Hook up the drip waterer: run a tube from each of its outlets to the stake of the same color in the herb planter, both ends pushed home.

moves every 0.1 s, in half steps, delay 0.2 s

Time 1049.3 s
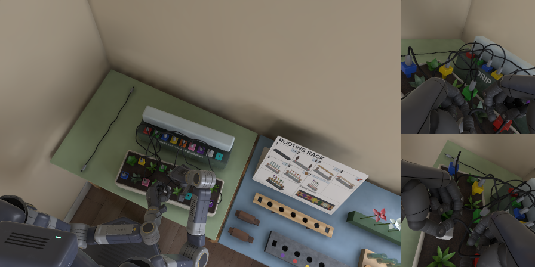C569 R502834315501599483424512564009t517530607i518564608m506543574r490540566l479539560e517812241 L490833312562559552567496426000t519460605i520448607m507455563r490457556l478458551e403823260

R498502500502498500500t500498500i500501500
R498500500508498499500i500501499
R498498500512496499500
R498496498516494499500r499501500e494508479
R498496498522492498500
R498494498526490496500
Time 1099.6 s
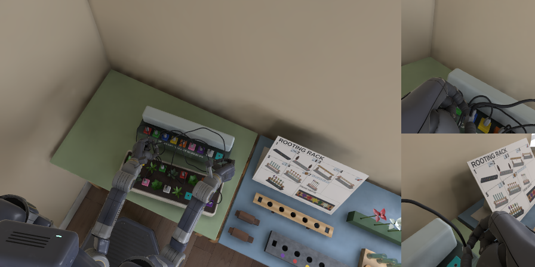C569 R550824341493570571599499510002t518533607i518557608m506545562r490543556l478542550e496824238 L478810350571562534543500410003t517468608i518445609m506454562r490457555l478458550e429795235

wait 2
R497508508502498498500
R496518518504496496500
R496526524506494495500
R496528528508494495500
R496526526506496497500
R496524522504498496500
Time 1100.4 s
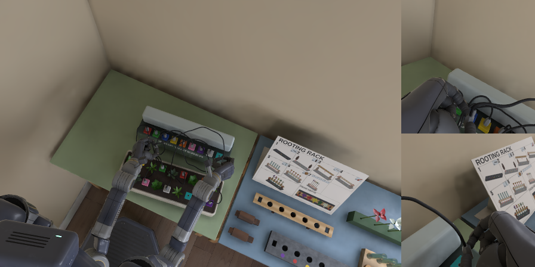C569 R550827344493568573599497513002t518533607i518557608m506545562r490543556l478542550e495824238 L478810350571562534543500410003t517468608i518445609m506454562r490457555l478458550e429795235

R496518518
R497514512
R497510506
R498512500500500500500
R498508498t500507497
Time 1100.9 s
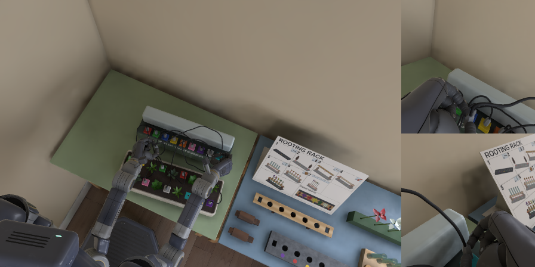C569 R549834350493566575599494515002t518533607i518557608m506545562r490543556l478542550e495824239 L478810350571562534543500410003t517468608i518445609m506454562r490457555l478458550e429795235

R498506498
Rt499509496i502489493
Rt500511494i503487491
Rt500513493i503486490
Rt500515492i503484489
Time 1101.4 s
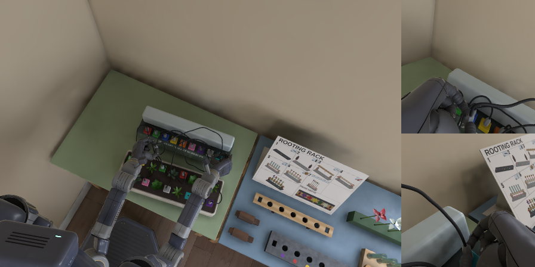C569 R549835351493565575599494515003t518533607i518557608m506545562r490543556l478542550e494824239 L478810350571562534543500410003t517468608i519445609m506454562r490457555l478458550e429795235

Rt501517491i504483488
R498506500t501520488i504480485
R498508500t501521488i504479484
R498512498504496498500
R498514498510490495500t501522487
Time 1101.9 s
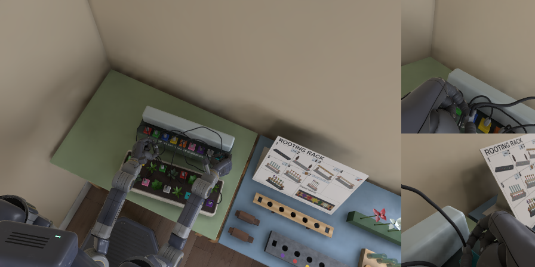C569 R549835351493565575599494515002t518533606i519557608m506545562r490543556l478542550e494824239 L478810350571562534543500410003t517468608i519445609m506454562r490457555l478458550e429795235

R498514498500494496500
R498514500482506500500
R498510502488512505500
R498510498509514509500
R498510498507508509500 Li503511493
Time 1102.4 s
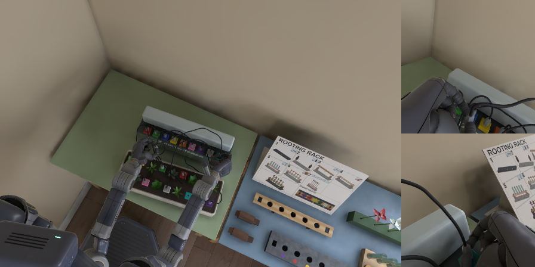C569 R549836350493566574598492517002t518533607i519557608m506545562r490543556l478542550e494824239 L478810350571562534543500410003t517468608i519445609m506454562r490457555l478458550e429795235

R498510500487496507500
R498508502486492501500
R498510500500496496500
R496510498506500495500
hold
